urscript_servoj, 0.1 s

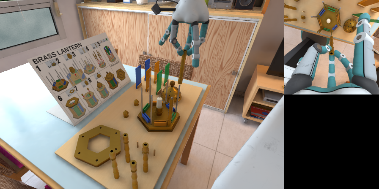R joints 14 1 125 0 54 93, 444 -97 303, 0 0 -100, -30 -96 0, 10, tips 0 -13 146, 98 -32 141, 8 10 146, -7 10 146, -94 -30 144. Torso joints 693. Camera 146 329 488, 63 -52 -58, -64 -77 -1
servoj([0.2481, 0.0175, 2.1868, -0.0011, 0.9338, 1.6244])
rq_move(239)
set_thumb([0.000, -0.013, 0.146])
set_index([0.098, -0.032, 0.141])
set_middle([0.008, 0.010, 0.146])
set_ring([-0.007, 0.010, 0.146])
set_little([-0.094, -0.030, 0.144])
set_torso([0.693])

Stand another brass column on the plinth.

servoj([0.2483, 0.0200, 2.1927, -0.0010, 0.9252, 1.6243])
rq_move(255)
set_thumb([0.000, 0.001, 0.137])
set_index([0.100, -0.032, 0.140])
set_middle([0.000, 0.000, 0.138])
set_ring([0.001, -0.001, 0.138])
